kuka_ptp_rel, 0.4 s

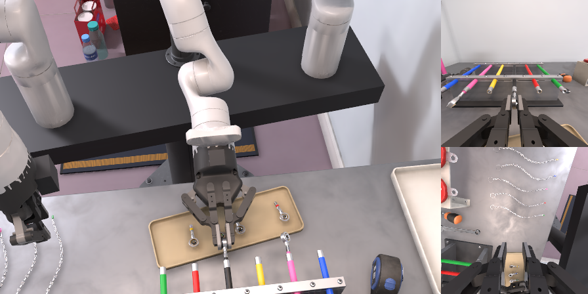R joints -10 21 -22 88 8 72 81, 494 -289 1016, 0 0 -100, -100 -6 0, 27. L joints 89 63 35 123 -58 -55 -16, 520 -30 898, 98 -12 -14, -13 -99 0, 8. Camera 835 -104 1609, -56 13 -82, 23 97 -1

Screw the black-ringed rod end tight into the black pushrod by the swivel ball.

L: PTP_REL {A1 5.01, A2 3.39, A3 7.40, A4 -0.07, A5 0.81, A6 6.58, A7 21.57}
L: GRIP(5.9)
